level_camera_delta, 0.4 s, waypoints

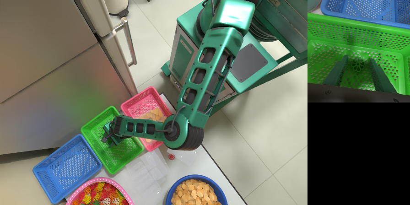R -287 1064 -42, -44 83 -35, -62 0 78, 57. Camera 1088, 0 98 19, 100 0 0

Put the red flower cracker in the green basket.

R502495500
